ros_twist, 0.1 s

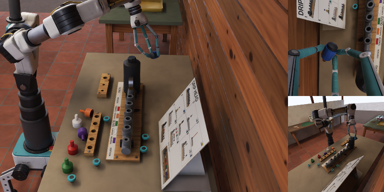R 677 -126 303, 36 -24 -90, -78 46 -43, 26, tips 0 -41 203, 9 1 199, -8 1 198. Base. Camera 652 -1530 1024, 0 83 -56, 100 2 2

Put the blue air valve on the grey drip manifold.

twist: {linear: {x: -0.083, y: -0.264, z: 0.002}, angular: {x: -0.92, y: -0.08, z: 0.66}}
gripper: {position: 0.011}
thumb: {thumb_x: 0.000, thumb_y: 0.000, thumb_z: 0.000}
index: {index_x: 0.000, index_y: 0.000, index_z: 0.000}
middle: {middle_x: 0.000, middle_y: 0.000, middle_z: 0.000}
cmd_vel: {linear: {x: 0.000, y: 0.000}, angular: {z: 0.00}}
